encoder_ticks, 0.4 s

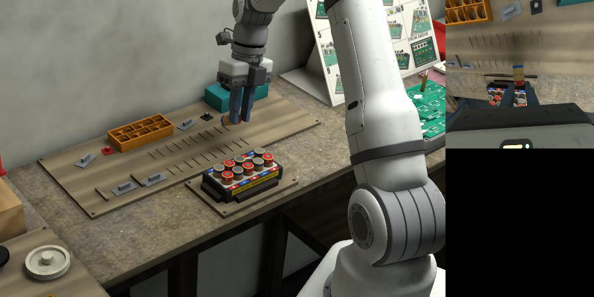R joints 40 36 96 10 60 -26, 480 -306 89, -7 25 -97, -33 -92 -21, 21. Torso joints 463. Camera -92 792 848, 40 -72 -56, -86 -51 5
2500,2460,3141,2159,2735,1748,21,463

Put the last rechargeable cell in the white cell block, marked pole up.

2441,2568,3001,2032,3101,1878,11,463
